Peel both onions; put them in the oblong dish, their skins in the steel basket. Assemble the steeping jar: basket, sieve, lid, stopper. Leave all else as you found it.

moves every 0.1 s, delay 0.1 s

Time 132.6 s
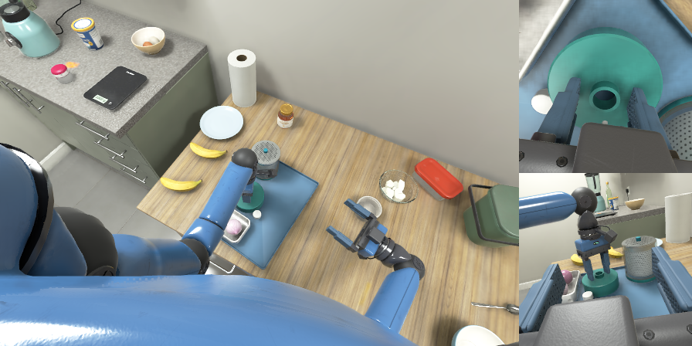C560 R556676315422487562562499578094e550652227 L488719351500600500509500600052e458650278

L500500500500500500460
L500500500500500500469
hold
hold
L500496500
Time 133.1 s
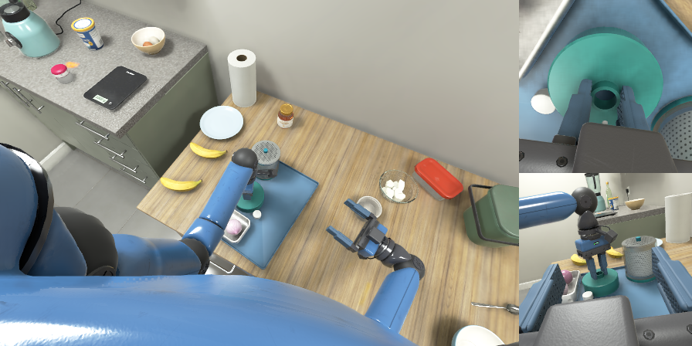C560 R556676315422487562562499578094e550652227 L488719351500600500509500600030e458650278

L500489500
L500478500500498500500
L500468499500494500500
L500460499500491500500
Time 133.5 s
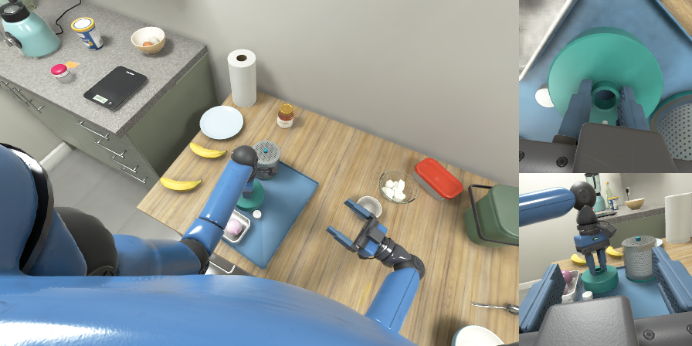C560 R556676315422487562562499578094e550652226 L488712351500600500506500600030e457651277

L500454500500489500500
L500451501500488500500
L500451501501487499500
L502458503503488498500
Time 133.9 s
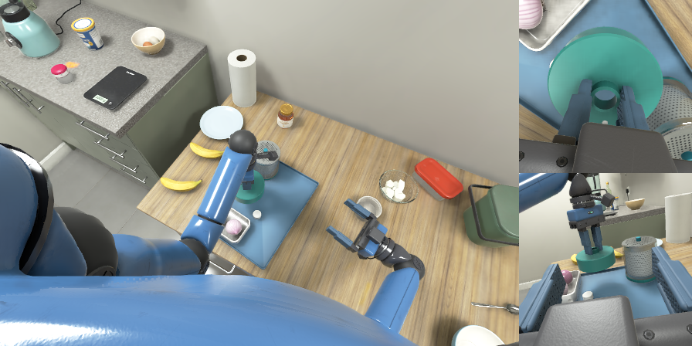C560 R556676315422487562562499578094e550652227 L488691351500600501489499599030e458650279

L503469506505490497500
L504476509506492497500
L505478510507492497500
L508478516506490496500
